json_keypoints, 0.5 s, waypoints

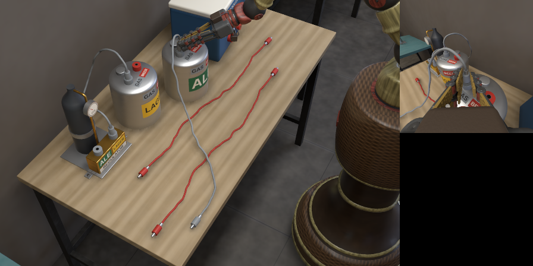R 796 2 258, 81 41 -41, 45 -89 0, 19. Base. Camera 314 1349 1460, 19 -61 -77, -96 -29 -1
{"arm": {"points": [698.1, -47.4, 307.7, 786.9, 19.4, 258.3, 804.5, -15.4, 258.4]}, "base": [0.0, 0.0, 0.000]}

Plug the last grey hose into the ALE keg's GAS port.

{"arm": {"points": [698.6, -47.4, 304.0, 791.0, 11.0, 253.3, 800.1, -7.1, 253.3]}}
